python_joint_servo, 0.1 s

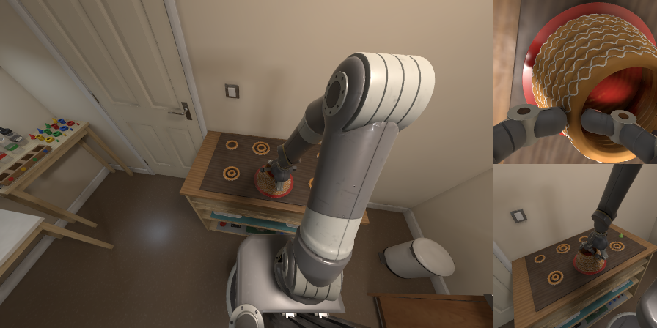R joints 8 21 8 136 -15 13 6, 485 -6 126, 21 0 -98, 98 1 21, 12, tips 0 -20 158, 30 96 175, 0 16 161, -30 95 176. Torso joints 861. Base. Camera 14 157 872, 61 0 -79, 0 -100 0
arm.servo_j([0.143, 0.371, 0.132, 2.373, -0.256, 0.220, 0.104])
arm.gripper.move(0.012)
arm.move_thumb(0.000, -0.020, 0.158)
arm.move_index(0.030, 0.096, 0.175)
arm.move_middle(0.000, 0.016, 0.161)
arm.move_ring(-0.030, 0.095, 0.176)
torso.move(0.861)
base.move(0.000, 0.000, 0.000)

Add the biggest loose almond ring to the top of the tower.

arm.servo_j([0.140, 0.373, 0.130, 2.369, -0.258, 0.227, 0.103])
arm.gripper.move(0.018)
arm.move_thumb(0.000, -0.022, 0.158)
arm.move_index(0.030, 0.119, 0.162)
arm.move_middle(0.000, 0.020, 0.160)
arm.move_ring(-0.030, 0.112, 0.167)
